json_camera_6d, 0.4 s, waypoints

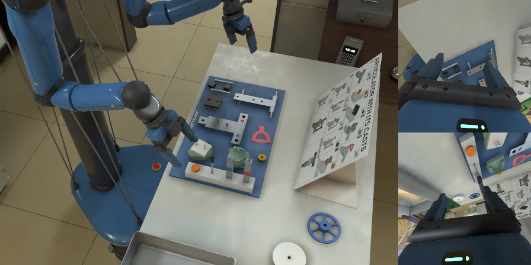R -41 52 1187, 53 66 53, 48 -75 46, 84. L 159 -320 1512, 30 62 72, 63 43 -64, 94. Base. Camera 1157, -2 -62 -78
{"right": {"position": [-0.041, 0.052, 1.187], "rotation": [-0.698, -0.007, 0.716, 0.477, -0.751, 0.457], "gripper": 0.084}, "left": {"position": [0.159, -0.320, 1.512], "rotation": [0.712, -0.650, 0.265, 0.634, 0.435, -0.640], "gripper": 0.094}, "base": [0.000, 0.000, 0.000]}

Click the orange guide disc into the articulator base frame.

{"right": {"position": [-0.033, 0.047, 1.201], "rotation": [-0.341, -0.531, 0.775, 0.805, -0.591, -0.051], "gripper": 0.071}, "left": {"position": [0.223, -0.318, 1.477], "rotation": [0.232, -0.789, 0.569, 0.842, -0.130, -0.524], "gripper": 0.094}, "base": [0.000, 0.000, 0.000]}
